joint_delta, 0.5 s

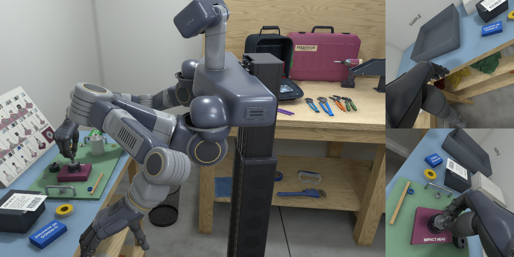R joints 43 66 -64 79 86 -79 -38, 548 -157 103, -1 4 -100, 42 91 3, 0, tips 15 41 124, 24 59 126, 6 53 125, -10 43 56, -22 42 51. L joints -1 110 84 125 -79 -104 -122, 296 407 183, 0 0 -100, -100 0 0, 96, tips 15 12 123, 21 -106 124, 4 -106 125, -13 -107 122, -28 -104 102. Torso joints 560. Base. Camera 180 924 699, -8 -90 -42, -100 9 1

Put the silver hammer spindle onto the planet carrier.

R500500500501499500500519t500490500i500509500m500511500r500498502l501499503
